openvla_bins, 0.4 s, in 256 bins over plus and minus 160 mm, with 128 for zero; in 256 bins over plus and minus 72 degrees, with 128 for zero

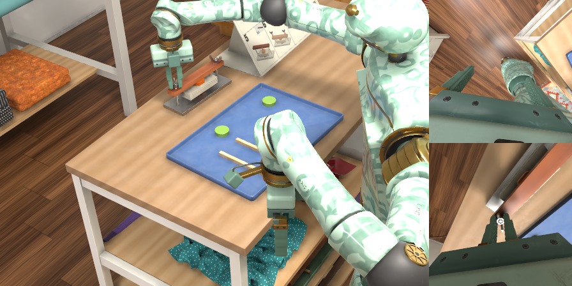R -112 -170 1887, 6 80 60, 98 -17 13, 15. L 123 153 1229, 6 79 61, 8 -61 79, 110. Base. Camera 1098, -6 -79 -61

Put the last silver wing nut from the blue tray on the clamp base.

128 128 128 126 98 106 94 128 128 128 128 128 128 255 128 128 128
